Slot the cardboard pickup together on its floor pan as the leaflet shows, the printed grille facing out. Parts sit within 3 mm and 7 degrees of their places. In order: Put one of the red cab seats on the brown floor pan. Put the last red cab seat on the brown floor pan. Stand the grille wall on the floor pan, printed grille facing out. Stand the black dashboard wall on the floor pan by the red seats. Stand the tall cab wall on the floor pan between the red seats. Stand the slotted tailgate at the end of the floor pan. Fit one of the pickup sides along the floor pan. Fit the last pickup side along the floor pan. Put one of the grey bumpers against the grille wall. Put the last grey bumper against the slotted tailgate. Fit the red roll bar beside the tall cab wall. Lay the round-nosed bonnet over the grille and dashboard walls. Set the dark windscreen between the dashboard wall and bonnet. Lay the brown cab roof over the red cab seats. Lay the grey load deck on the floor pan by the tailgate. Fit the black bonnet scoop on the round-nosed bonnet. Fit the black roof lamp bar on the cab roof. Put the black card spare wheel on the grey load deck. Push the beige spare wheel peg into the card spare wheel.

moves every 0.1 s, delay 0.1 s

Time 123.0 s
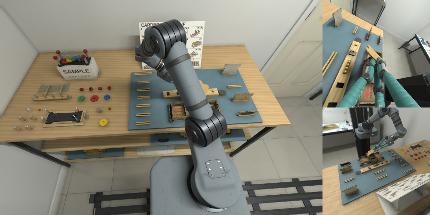C557 R536645372586549487544415472009e497566349

R450514476487483486500
R453523477488484487500
R458532481489486489500
R471537487492490492500
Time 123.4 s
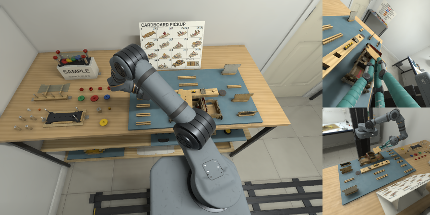C557 R515654363596529503529404498009e470583341

R485537492496494496500
R495529497
R499519500499500501500
R500509500
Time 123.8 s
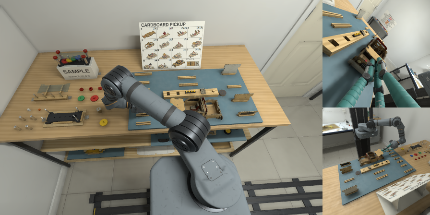C557 R511667361597525507524403503009e462597339

R500503500
hold
hold
hold
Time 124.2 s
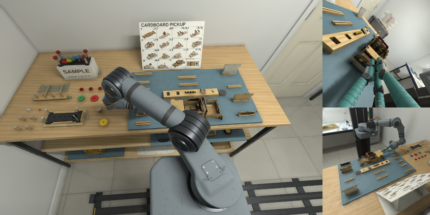C557 R511668361597525507525403503009e462597339

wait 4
R501501500
R502502501501500501500
R503503501
R503504501
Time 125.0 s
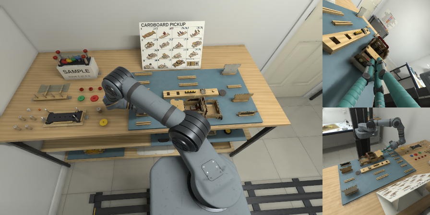C557 R512668361596526507526403502009e463597340

R501504501
R500504501501500500500
R500504500
R499504500
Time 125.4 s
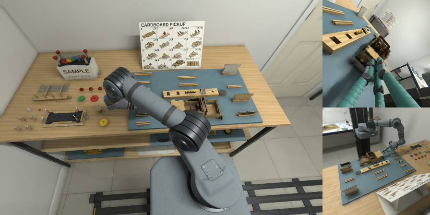C557 R512670361596526507526403502009e463599340

R499505500
R499506500
R499506500
R499506500
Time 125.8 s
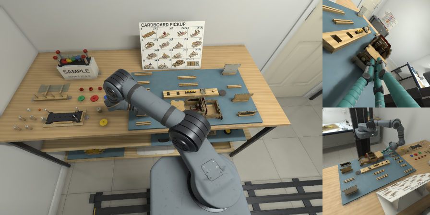C557 R512672361596525507525403502009e462601340

R499506500
R500506500
R500504500
hold
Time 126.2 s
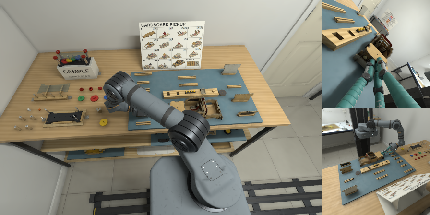C557 R511674361597525507525403502010e462603340

hold
R500501501500500501508
hold
hold
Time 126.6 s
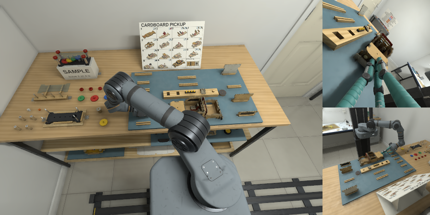C557 R511675361596526507525403502014e462603340

hold
hold
hold
R496500499
